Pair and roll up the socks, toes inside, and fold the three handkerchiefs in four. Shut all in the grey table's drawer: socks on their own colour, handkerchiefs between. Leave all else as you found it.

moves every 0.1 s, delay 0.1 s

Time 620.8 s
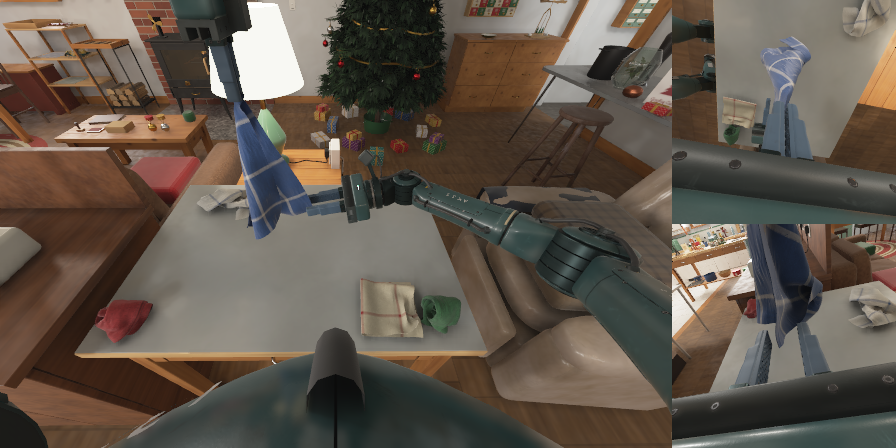C545 R484588353402517493493500600030e585569299 L460534353501600500503500600002e417498294 E500545

hold
hold
hold
R500499500500499500493
hold
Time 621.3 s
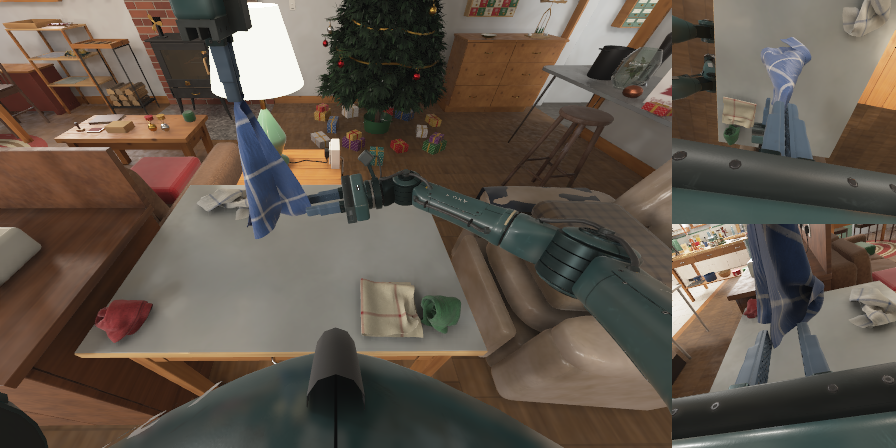C545 R484588352402517493493500600029e585569299 L460534353501600500503500600002e417498294 E500545

R500500500500500500493
hold
R500500500500500500493
hold
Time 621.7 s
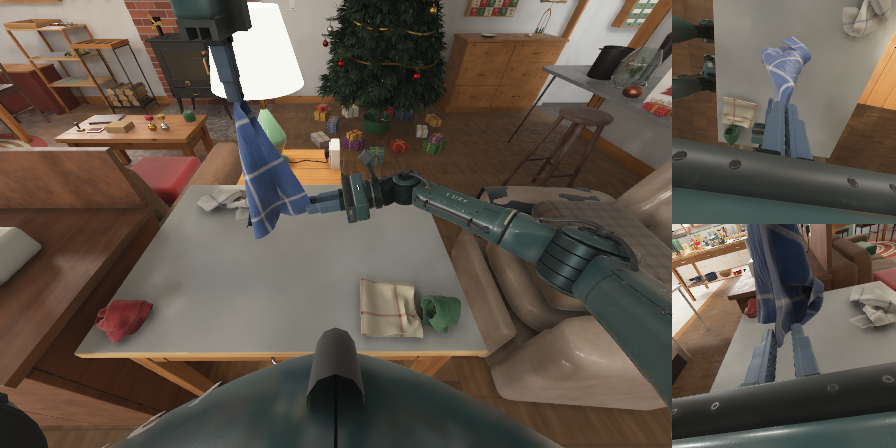C545 R484588353402517493493500600013e585568299 L460534353501600500503500600002e417498294 E500545

R500500500500500500496
hold
R500500500500500500497
hold
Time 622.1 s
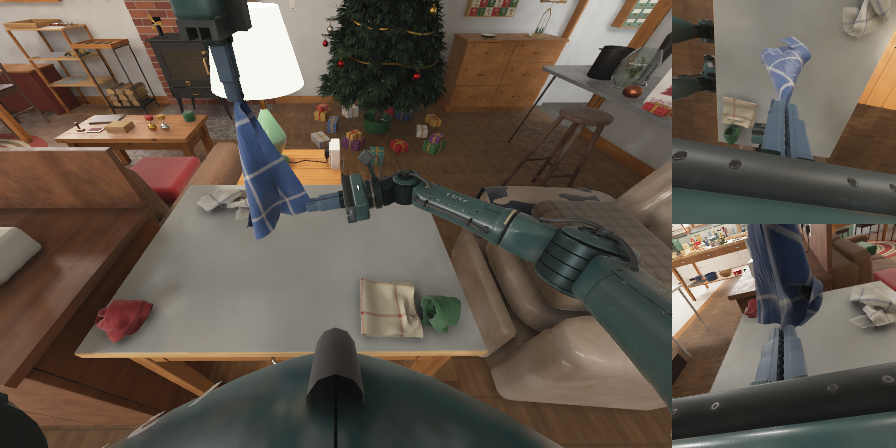C545 R484588352402517493493500600002e585568299 L460534353501600500503500600002e417498294 E500545

hold
R505496498500501496500 L497502497500501500500
R510492495500501491500 L494504495500502499500
R513490494501500488504 L492506493500503498500
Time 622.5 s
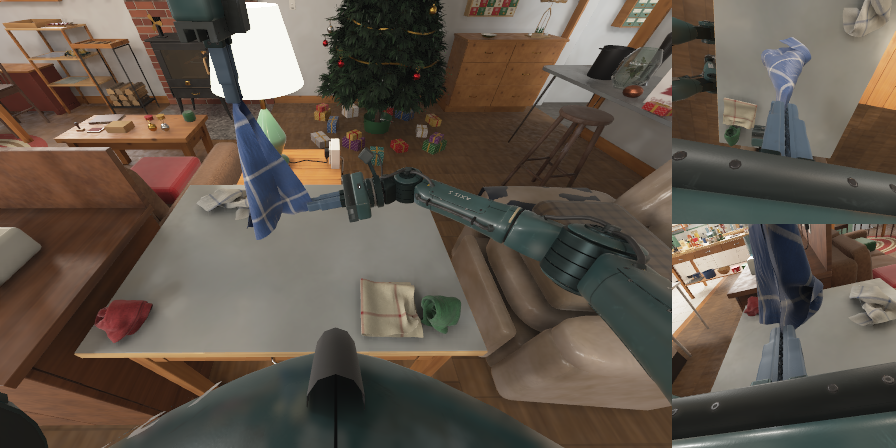C545 R485586352403521494494500600002e586567299 L459535352501600500504500600002e416498294 E500545

R514489492501500486500 L491507492500504497500
R517487492501501485500 L490508491500504497500
R518486491501501484500 L490508490500504498500
R517486490501501483500 L491509490500504498500
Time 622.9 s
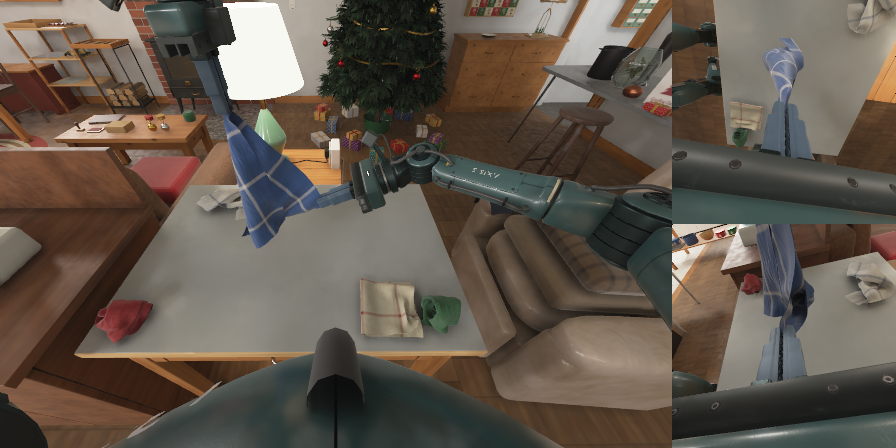C545 R492582348409542495495500600002e595554299 L455538348505600500509499600002e409500291 E500545

R516485490501501483500 L491510490500504497500
R514486490500500484500 L492509489500504497500
R512487490500500484500e502462498 L494509489500504498500
R510487489500501484500 L496509489500504498500
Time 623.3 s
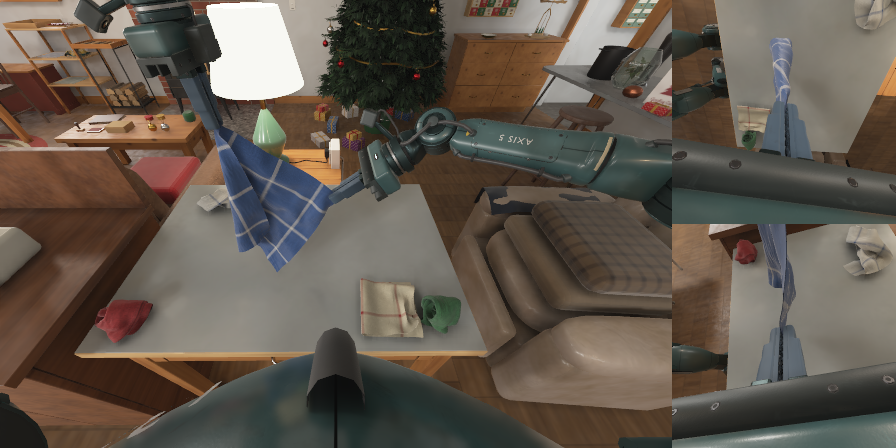C545 R499575343424565497496500600002e599534298 L452542343509600500516498599002e400504287 E500545

R508486489500501485500 L497510488500504498500
R506487488500500485500 L497511487500504498500
R506486487500500484500 L498511487500504498500
R507485487501501484500 L498511486500503498500
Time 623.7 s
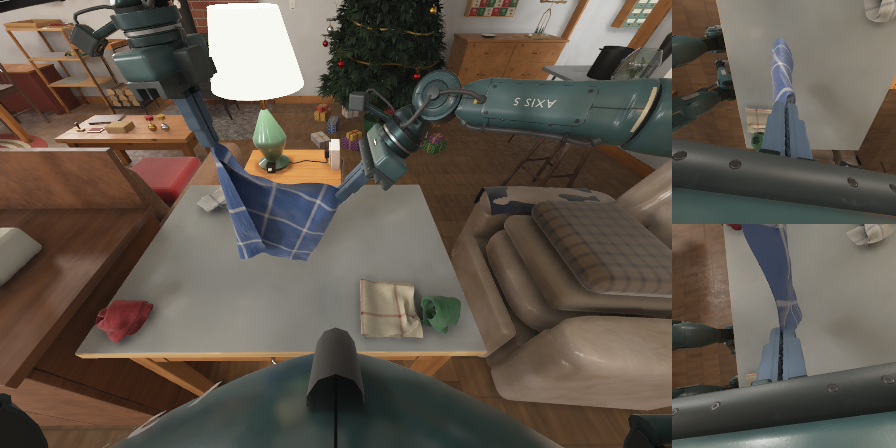C545 R502570339439579498497500600002e598523298 L451547338511599500522498598002e395506285 E500545

R506486486501501484500 L498511485501503498500
R506487486500501484500 L498512485501504498500
R506487486500500484500 L498512485500504498500
R505487488500500486500e484474495 L498511486500504498500
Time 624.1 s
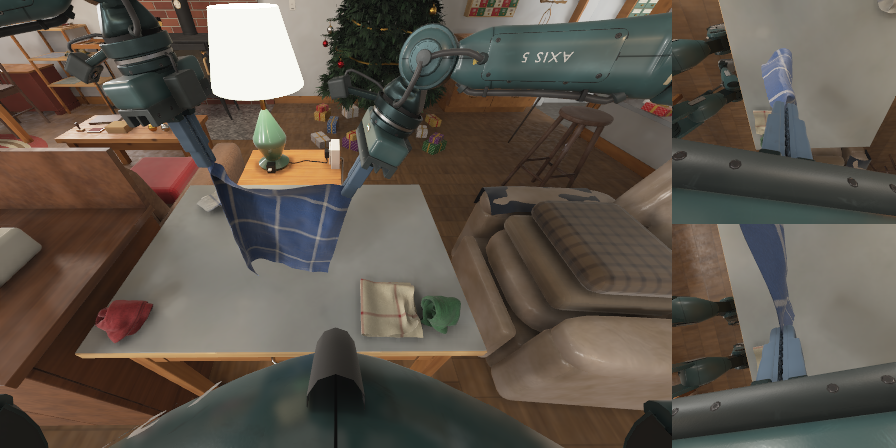C545 R505564333460592500499500600002e593511297 L450552332514599500527496596002e389509281 E500545

R504488488500501487500e484477495 L499510487500503498500
R504489489500501488500e485481496 L499509488500503499500
R504490490500500489500 L499508489500503499500
R503492492499500491500 L499507491500502499500
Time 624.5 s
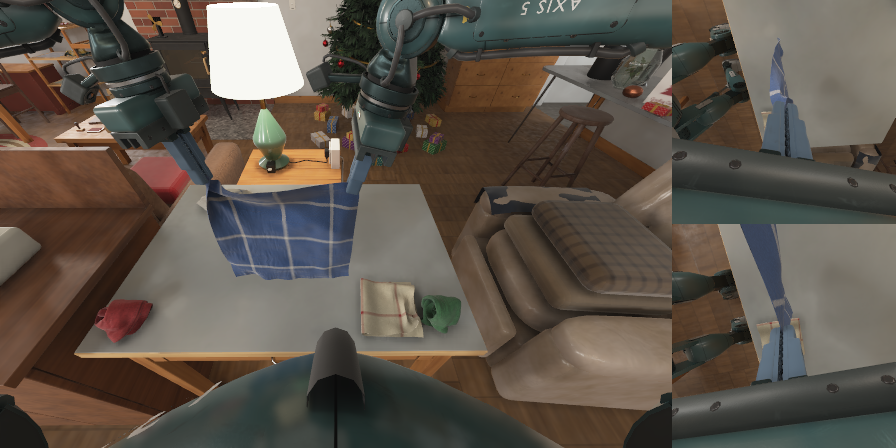C545 R507559328478598500500500600002e586500295 L449555326516599500531495595002e385512277 E500545

R502494494499501493500 L499506494500501499500
L500503497
hold
R500500500
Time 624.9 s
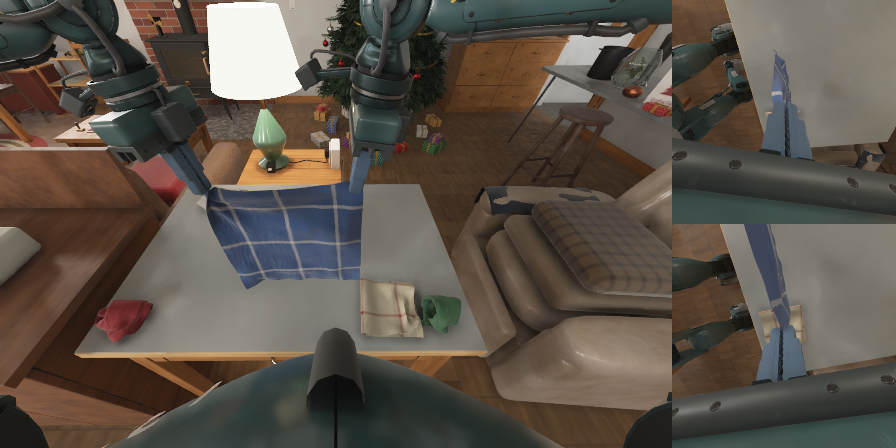C545 R507557325487599500501500600002e583496294 L449558324518598499533495594002e383514275 E500545

hold
hold
hold
hold
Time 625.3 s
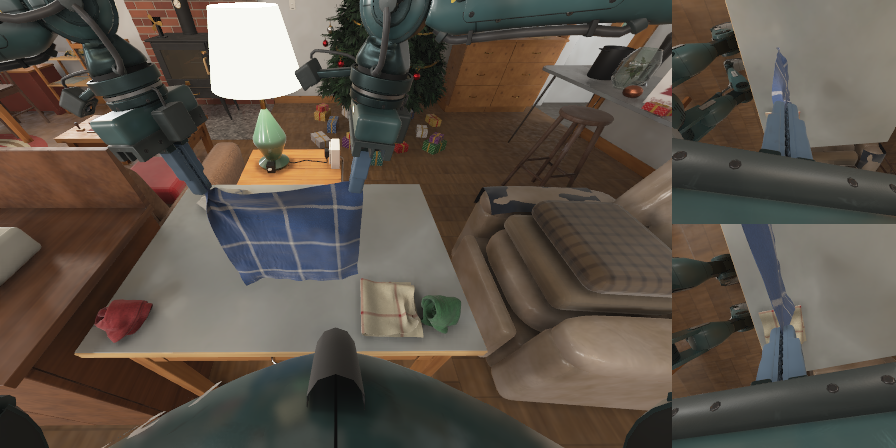C545 R507557325486599500500500600002e583496294 L449557324518598499533495594002e383514275 E500545

hold
hold
hold
hold
